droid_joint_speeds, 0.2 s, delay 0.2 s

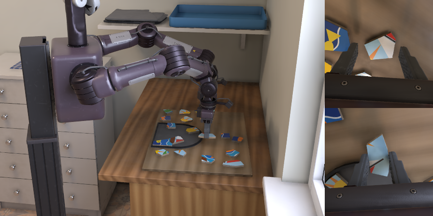R joints 108 8 -126 74 -62 26 2, 562 -58 60, 0 0 -100, -42 -91 0, 31. L joints 102 11 -129 54 -65 30 -38, 634 164 49, 0 0 -100, 12 -99 0, 64. Torso joints 670. Base. Camera 11 -1620 883, 20 90 -39, 97 -22 0

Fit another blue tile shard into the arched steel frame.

[0.14, -0.02, -0.05, 0.30, 0.12, 0.00, -1.29, 0.83, 0.01, 0.00, 0.00, 0.00, -0.01, 0.01, 0.00, 0.42, -0.006, 0.000, 0.000, 0.00]
